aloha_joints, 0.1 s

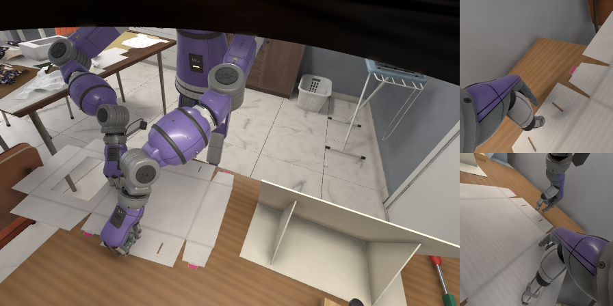R joints 61 43 -79 103 23 -50 58, 455 -91 11, -2 7 -100, 95 31 0, 72, tips 11 -11 123, 16 108 123, 6 43 75, -10 40 66. L joints 85 3 -90 35 63 -45 19, 638 27 33, -10 14 -98, -92 36 15, 13, tips 15 -27 124, 15 -67 125, 6 -44 74, -10 -40 66. Torso joints 493. Base. Camera 874 281 607, -75 -10 -66, -21 97 10
[1.480, 0.050, -1.573, 0.607, 1.101, -0.777, 0.323, 0.14, 0.015, -0.027, 0.124, 0.015, -0.067, 0.125, 0.006, -0.044, 0.074, -0.010, -0.040, 0.066, 1.064, 0.749, -1.387, 1.804, 0.399, -0.871, 1.019, 0.75, 0.011, -0.011, 0.123, 0.016, 0.108, 0.123, 0.006, 0.043, 0.075, -0.010, 0.040, 0.066, 0.493, 0.000, 0.000, 0.000]

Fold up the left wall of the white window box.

[1.484, 0.051, -1.572, 0.609, 1.101, -0.779, 0.324, 0.14, 0.015, -0.027, 0.124, 0.015, -0.067, 0.125, 0.006, -0.044, 0.074, -0.010, -0.040, 0.066, 1.034, 0.754, -1.384, 1.808, 0.356, -0.863, 1.047, 0.73, 0.020, -0.012, 0.123, 0.015, 0.103, 0.125, 0.006, 0.043, 0.075, -0.010, 0.040, 0.066, 0.492, 0.000, 0.000, 0.000]
